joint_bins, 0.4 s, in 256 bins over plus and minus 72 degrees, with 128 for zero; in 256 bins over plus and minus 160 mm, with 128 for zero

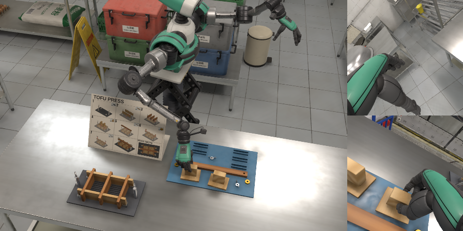R joints 85 111 -120 114 27 -52 124, 291 -591 874, 25 4 -97, 16 -99 0, 13, tips 15 25 124, 16 63 125, 6 43 70, -10 40 62, -21 40 56. L joints 91 21 -49 81 50 -105 42, 574 90 1274, 0 0 -100, -100 0 0, 96, tips 15 12 123, 21 -106 124, 4 -106 125, -13 -107 122, -28 -104 102. Torso joints 332. Base. Camera 612 -1699 2330, -25 68 -69, 93 36 1

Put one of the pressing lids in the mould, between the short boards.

127 138 139 135 136 121 119 0 128 128 128 128 128 128 128 128 125 128 129 125 127 129 126 128 128 128 128 128 128 128 255 128 128 128 128 128 128 128 128 128 128 128 128 128 128 128 128 128 128 128
